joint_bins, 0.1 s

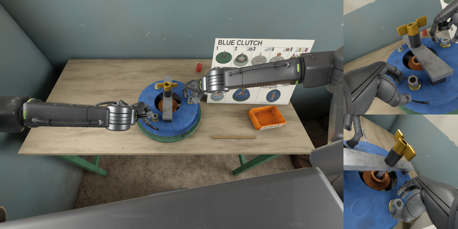R joints 91 50 -120 111 42 -38 63, 510 -154 934, 0 0 -100, 90 44 0, 32, tips 12 17 104, 20 62 105, 5 62 105, -8 34 56, -18 33 51. L joints 81 37 -113 122 27 -60 115, 443 36 928, -5 -31 -95, -100 0 5, 33, tips 13 -17 105, 20 -63 105, 5 -62 105, -8 -34 56, -17 -33 50. Torso joints 799. Base. Camera 121 -9 1454, 52 -9 -85, -16 -99 0

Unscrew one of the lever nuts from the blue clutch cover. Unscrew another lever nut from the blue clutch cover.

128 128 128 128 128 127 128 103 128 128 128 128 128 128 128 128 128 128 128 128 128 128 128 127 115 130 123 131 120 130 102 128 128 128 128 128 128 128 128 128 128 128 128 128 128 128 127 128 128 128
